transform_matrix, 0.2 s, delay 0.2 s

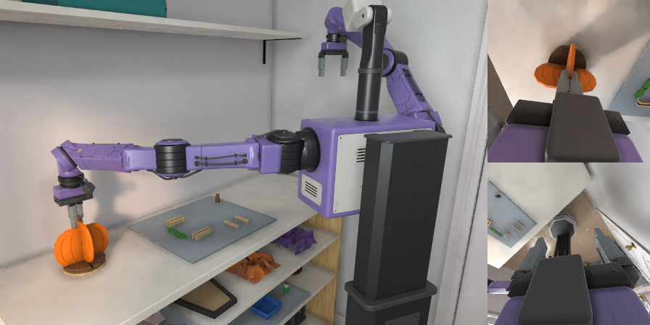R 538 -199 555, 0 0 -100, 0 -100 0, 94. L 329 802 133, 3 1 -100, 41 -91 0, 5. Base. Camera -780 662 599, 91 -32 -27, -34 -94 0
right matrix: 1.000 0.000 0.001 0.538 0.000 -1.000 -0.001 -0.199 0.001 0.001 -1.000 0.555; gripper: 0.094
left matrix: 0.913 0.408 0.027 0.329 0.408 -0.913 0.014 0.802 0.031 -0.002 -1.000 0.133; gripper: 0.005
base: 0.000 0.000 0.000

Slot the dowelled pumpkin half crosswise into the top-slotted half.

right matrix: 1.000 0.000 0.001 0.539 0.000 -1.000 0.000 -0.199 0.001 0.000 -1.000 0.555
left matrix: 0.912 0.410 0.025 0.329 0.410 -0.912 0.014 0.803 0.028 -0.003 -1.000 0.121; gripper: 0.000
